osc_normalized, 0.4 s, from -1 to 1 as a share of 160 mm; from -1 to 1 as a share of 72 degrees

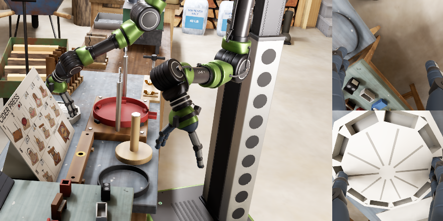R 609 -243 30, 0 1 -100, -75 66 0, 126, tips 0 -78 145, 12 78 145, -12 78 146. L 355 453 210, 0 0 -100, -50 86 0, 126, tips 0 75 145, 12 -74 147, -12 -74 147. Base. Camera 838 1478 905, -34 -83 -44, -93 35 8

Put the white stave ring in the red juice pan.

[0.000, -0.003, 0.118, 0.000, 0.000, 0.000, -1.00, 0.000, 0.000, 0.000, 0.000, 0.066, -0.105, 0.000, 0.056, -0.092, 0.003, -0.002, 0.000, 0.000, 0.000, 0.000, -1.00, 0.000, 0.000, 0.000, 0.000, 0.000, 0.000, 0.000, 0.000, 0.000, 0.000, 0.000, 0.000]
